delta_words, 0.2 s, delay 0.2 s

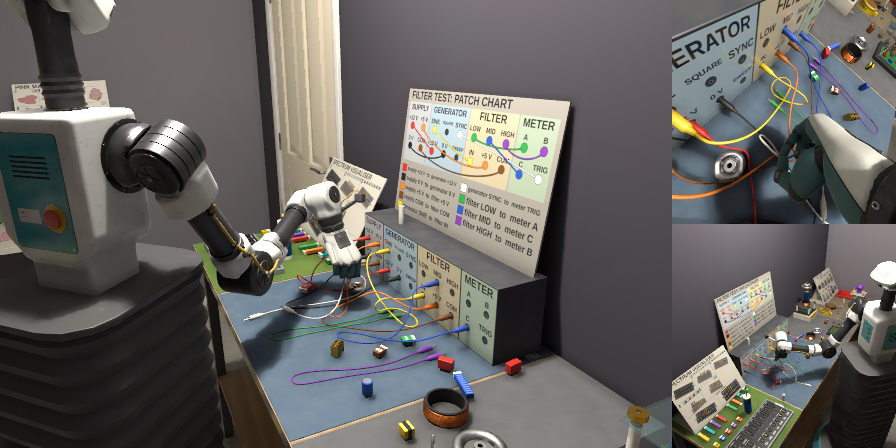R 11 556 1233, -6 93 37, 51 34 -79, 0, tips 18 36 106, 20 49 107, 7 44 68, -10 42 60, -22 40 55. Base. Camera 637, -1 32 95, 100 3 0

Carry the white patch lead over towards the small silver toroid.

R right 14 down 14 tipnear 9 cw 11 tipright 10t500503499i501497497m500500500r500500500l500500500 B500500500
